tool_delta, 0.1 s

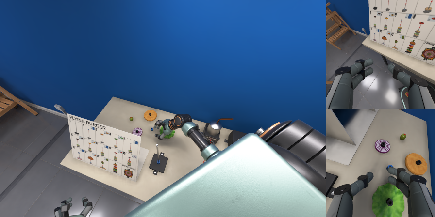R -39 762 415, -59 79 18, 1 -22 98, 32, tips 0 -25 146, 12 24 146, -12 24 147. L -343 653 39, -36 69 63, 93 27 24, 32, tips 0 25 146, 12 -24 147, -12 -24 147. Base. Head -30 52. Camera 1700, 0 79 62, 100 0 0

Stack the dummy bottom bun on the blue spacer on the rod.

R509548520482496521501t500500500i500500500m500500500 L500500500500500500501t500500500i500500500m500500500 B500500500
